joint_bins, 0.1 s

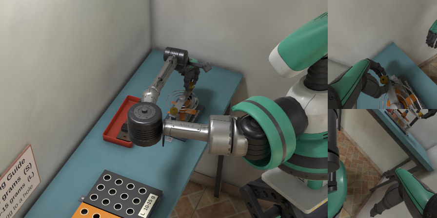R joints -41 43 3 136 43 -44 -24, 262 -200 693, 0 0 -100, 70 71 0, 96, tips 15 -12 123, 21 106 124, 4 106 125, -12 107 122, -28 104 102. L joints 99 52 -93 108 92 -51 -5, 507 83 918, 0 1 -100, -50 86 1, 26, tips 14 -26 124, 24 -67 125, 6 -67 125, -10 -42 60, -22 -40 55. Torso joints 215. Base. Camera -554 938 2123, 59 -41 -70, -57 -82 0

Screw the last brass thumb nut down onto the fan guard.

128 128 129 129 128 128 128 255 128 128 128 128 128 128 128 128 128 128 128 128 128 128 128 123 127 134 138 94 114 183 68 128 128 128 128 128 128 128 128 128 128 128 128 128 128 129 127 128 128 128
